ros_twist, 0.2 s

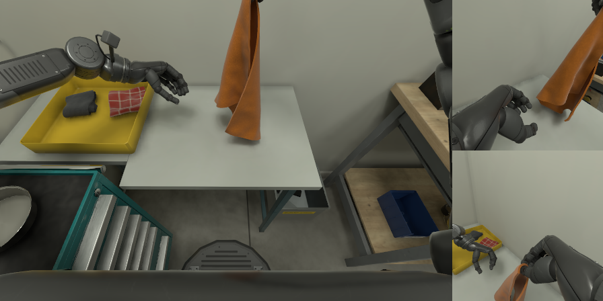R 520 -45 398, -3 44 -90, 93 35 14, 0, tips 15 40 125, 21 54 126, 4 51 126, -12 47 122, -27 49 110. L 512 135 162, -29 -65 -71, -91 41 0, 30, tips 15 -24 124, 21 -70 126, 4 -69 125, -12 -70 121, -28 -71 110. Base. Head 0 55. Camera 73 1 529, 56 0 -83, 0 -100 0

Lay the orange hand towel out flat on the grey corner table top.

right_twist: {linear: {x: 0.045, y: -0.009, z: 0.023}, angular: {x: 0.00, y: 0.01, z: -0.53}}
right_gripper: {position: 0.000}
right_thumb: {thumb_x: 0.000, thumb_y: 0.000, thumb_z: 0.000}
right_index: {index_x: 0.000, index_y: 0.000, index_z: 0.000}
right_middle: {middle_x: 0.000, middle_y: 0.000, middle_z: 0.000}
right_ring: {ring_x: 0.000, ring_y: 0.000, ring_z: 0.000}
right_little: {little_x: 0.000, little_y: 0.000, little_z: 0.000}
left_twist: {linear: {x: 0.011, y: -0.028, z: -0.030}, angular: {x: 0.00, y: 0.00, z: 0.06}}
left_gripper: {position: 0.030}
left_thumb: {thumb_x: 0.000, thumb_y: 0.000, thumb_z: 0.000}
left_index: {index_x: 0.000, index_y: 0.000, index_z: 0.000}
left_middle: {middle_x: 0.000, middle_y: 0.000, middle_z: 0.000}
left_ring: {ring_x: 0.000, ring_y: 0.000, ring_z: 0.000}
left_little: {little_x: 0.000, little_y: 0.000, little_z: 0.000}
cmd_vel: {linear: {x: 0.000, y: 0.000}, angular: {z: 0.00}}
head: {pan: 0.00, tilt: 0.00}
